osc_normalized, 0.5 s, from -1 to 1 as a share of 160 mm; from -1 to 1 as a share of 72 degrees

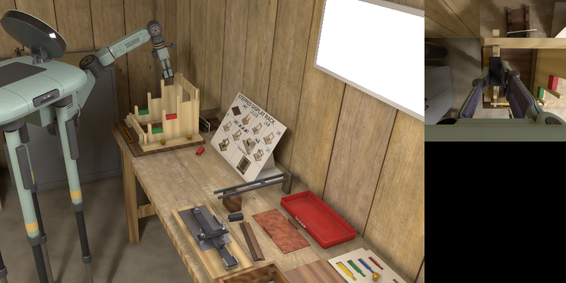R 825 -167 295, 20 -16 -97, -63 -78 0, 21. Base. Camera -982 -1281 1051, 80 37 -48, 44 -90 4

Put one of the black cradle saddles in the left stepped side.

[0.010, -0.018, -0.171, 0.000, 0.000, 0.000, 0.79, 0.000, 0.000, 0.000]
